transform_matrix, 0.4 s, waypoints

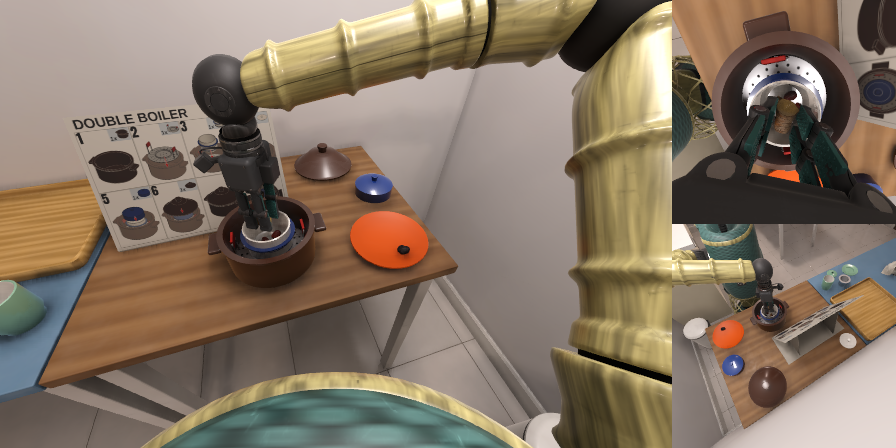R 508 143 126, 1 0 -100, 98 -22 0, 28. Head -1 44. Camera 132 -2 464, 72 -1 -69, -1 -100 0
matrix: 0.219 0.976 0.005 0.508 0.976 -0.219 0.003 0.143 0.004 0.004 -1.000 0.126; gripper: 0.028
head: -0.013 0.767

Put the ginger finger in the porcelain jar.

matrix: 0.219 0.976 0.005 0.509 0.976 -0.219 0.003 0.143 0.004 0.004 -1.000 0.080; gripper: 0.024
